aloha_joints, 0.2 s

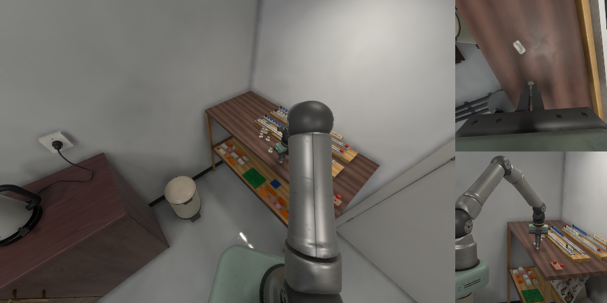R joints -15 50 -17 88 19 44 133, 622 36 846, 0 0 -100, 60 -80 0, 4. Torso joints 536. Base. Camera 8 171 1544, 63 18 -75, 27 -96 0
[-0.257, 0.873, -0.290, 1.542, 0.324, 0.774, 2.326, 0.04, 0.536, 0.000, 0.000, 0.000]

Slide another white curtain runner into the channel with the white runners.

[-0.237, 0.842, -0.292, 1.548, 0.309, 0.799, 2.288, 0.00, 0.536, 0.000, 0.000, 0.000]
